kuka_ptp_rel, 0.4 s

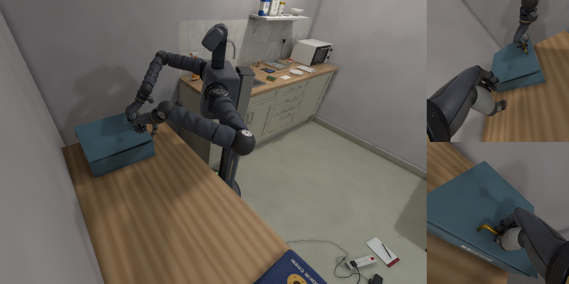R joints 95 28 -111 106 54 -50 64, 536 -15 959, -1 -1 -100, 86 51 -1, 0, tips 15 44 123, 21 51 126, 5 48 122, -11 51 120, -28 56 109. L joints 89 100 -77 131 106 -52 -11, 402 312 1122, 14 -12 -98, -76 63 -18, 31, tips 15 -24 124, 21 -70 125, 4 -70 125, -13 -70 121, -28 -73 110. Torso joints 739. Base. Camera 253 1101 1690, -16 -77 -62, -99 13 9

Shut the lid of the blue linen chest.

R: PTP_REL {A1 -1.35, A2 0.06, A3 -0.29, A4 -0.12, A5 -1.80, A6 0.32, A7 0.72}
L: GRIP(31.3)
